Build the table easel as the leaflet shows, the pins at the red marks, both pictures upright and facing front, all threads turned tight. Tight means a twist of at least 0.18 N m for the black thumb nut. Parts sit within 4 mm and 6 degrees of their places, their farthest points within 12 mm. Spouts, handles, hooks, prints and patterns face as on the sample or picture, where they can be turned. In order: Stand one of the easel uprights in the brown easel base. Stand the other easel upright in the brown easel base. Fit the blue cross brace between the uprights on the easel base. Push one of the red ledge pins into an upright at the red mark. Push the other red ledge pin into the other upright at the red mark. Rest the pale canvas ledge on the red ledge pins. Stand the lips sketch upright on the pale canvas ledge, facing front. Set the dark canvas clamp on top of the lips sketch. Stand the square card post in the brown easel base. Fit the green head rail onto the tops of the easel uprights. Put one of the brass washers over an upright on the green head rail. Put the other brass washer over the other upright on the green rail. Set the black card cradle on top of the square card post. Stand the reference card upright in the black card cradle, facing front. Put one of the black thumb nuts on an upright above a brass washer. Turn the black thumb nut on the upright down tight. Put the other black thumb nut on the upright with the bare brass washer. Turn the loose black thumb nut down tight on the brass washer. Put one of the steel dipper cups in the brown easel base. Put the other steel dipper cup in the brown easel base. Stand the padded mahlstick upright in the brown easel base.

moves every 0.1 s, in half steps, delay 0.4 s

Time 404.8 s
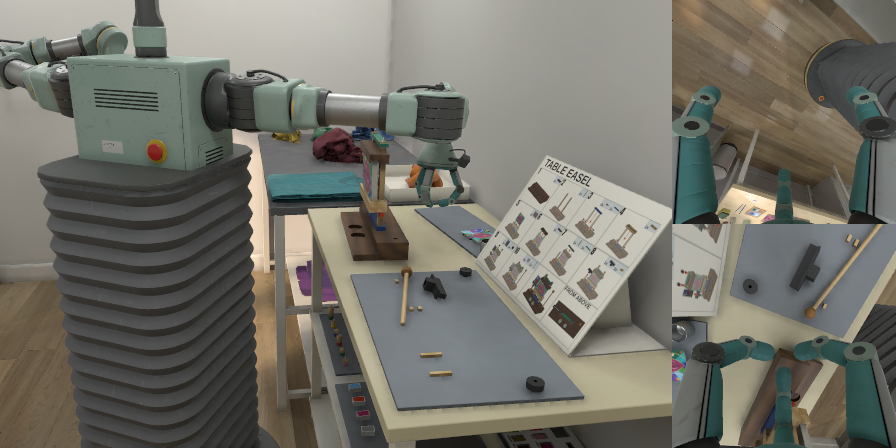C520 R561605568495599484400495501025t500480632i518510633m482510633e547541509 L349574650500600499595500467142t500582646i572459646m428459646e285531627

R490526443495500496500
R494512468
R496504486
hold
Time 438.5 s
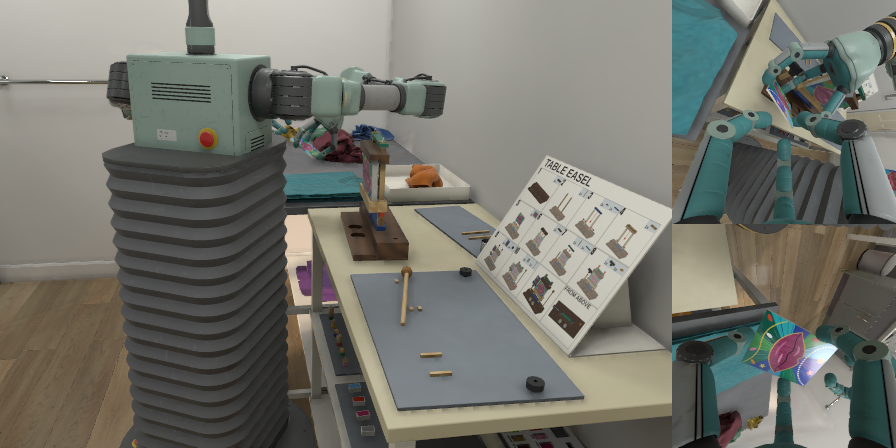C520 R482591680445582517422442526080t500454647i543524647m457525646e558545614 L462578685578558475555418482033t500525646i521488647m479488646e349562691

L515506490501502497500
L530516483501502494500
L547528477
L552532477502502496500
L546530480
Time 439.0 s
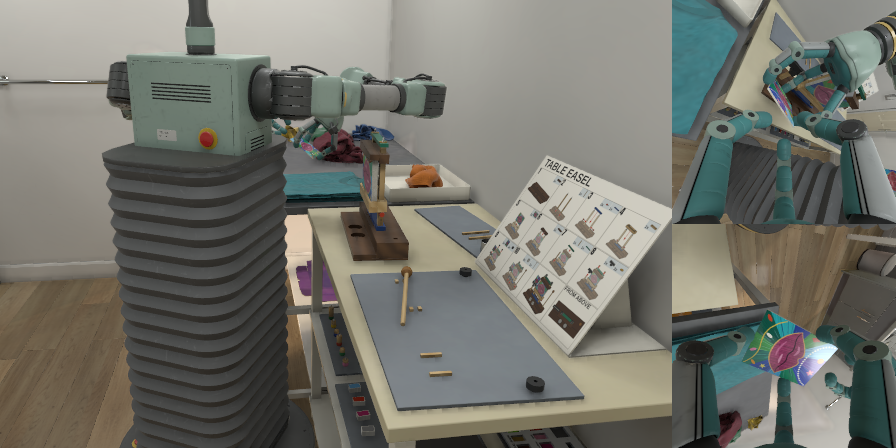C520 R482591680445582517423442526080t500454647i543524647m457525646e558545614 L462578685578558475555418482033t500525646i521488647m479488646e348562691

L537524484
L522514491
hold
hold
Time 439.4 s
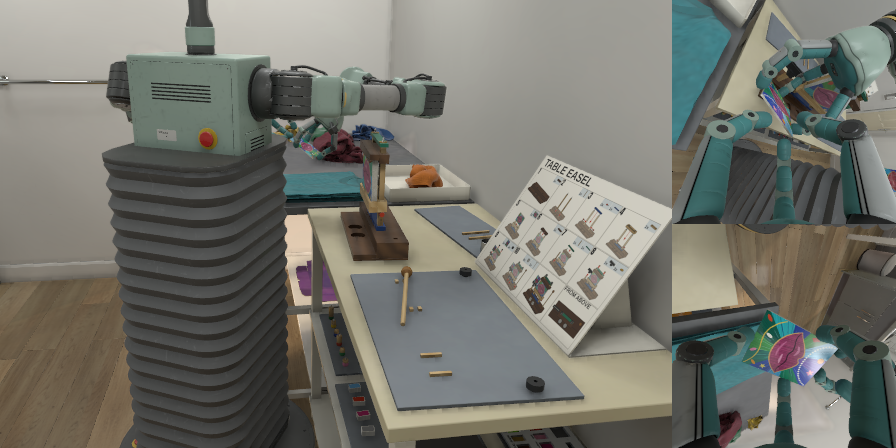C520 R482591680445582517422442526080t500454647i543524647m457525646e558545614 L468582682579556474553417481033t500525646i521488647m479488646e353566691

Rt500502500i495498500m505498500
Rt500501500i497499500m502498500
Rt500500499i498499500m501499500
Rt500499500i499499500m501499500 Lt500496500i496502500m504502500
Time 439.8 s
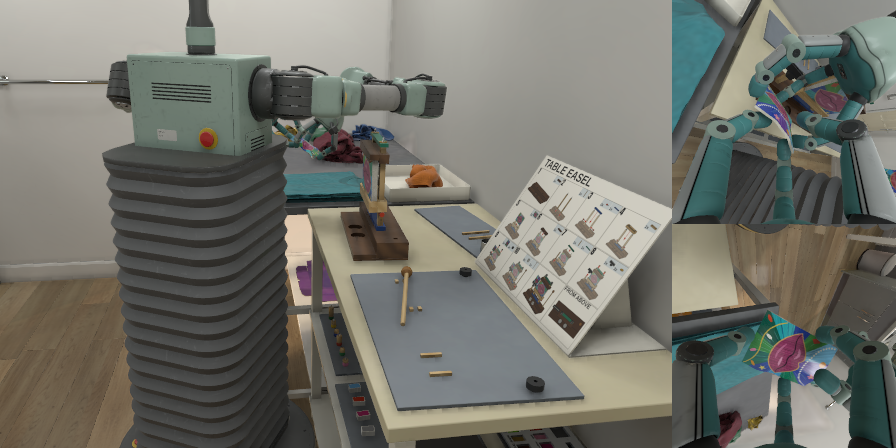C520 R482591680445582517423442526078t500455647i541524646m459525646e558545614 L473585680579556474552417480033t500525646i521488647m479488646e358568691

hold
Rt500502500i496498500m505498500 Lt500496500i496503500m504502500
Rt500505499i492497499m508497499 Lt500496500i496503500m504502500
Lt500496500i496503500m504502500
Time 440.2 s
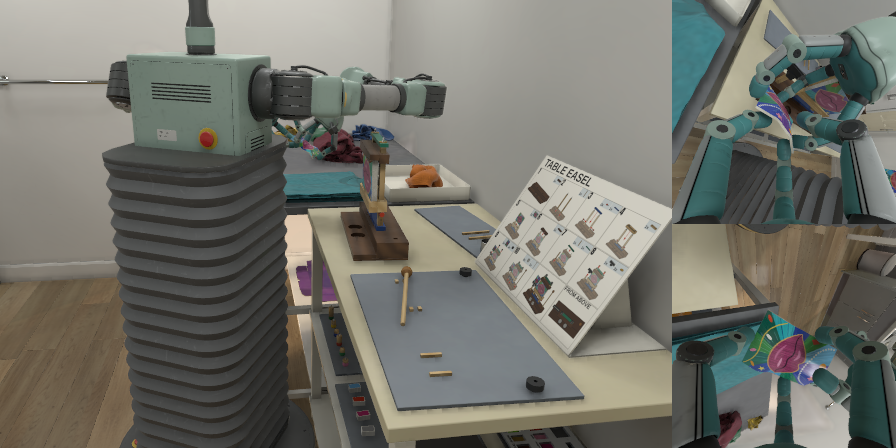C520 R482591680445582517423442526079t500454646i541524647m458524646e558545614 L473586680579556474552417480033t500525646i521488647m479488646e358568691

Ri492496499m508496499 Lt500496500i495502500m504503500
Rt500502500i495498500m505498500 Lt500496500i495502500m504503500
Rt500501500i497499500m503499500 Lt500496500i495502500m504503500
Rt500500501i498500500m501500500 Lt500496500i495503500m504503500
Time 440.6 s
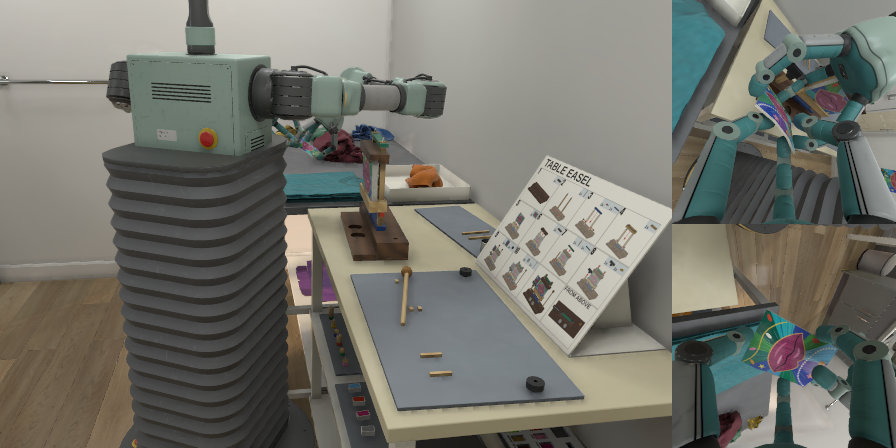C520 R482591680445582517423442526080t500454646i542524647m458524646e558545614 L473586680579556474552417480023t500520646i517491647m483490646e358568691

Ri499500500m501500500 Lt500501500i495503500m505503500
Rt500501500 Li495503500m505503500
Ri497498499m504498500 Li495503499m505503499
Rt500504499i494496499m507497500 Lm505503499
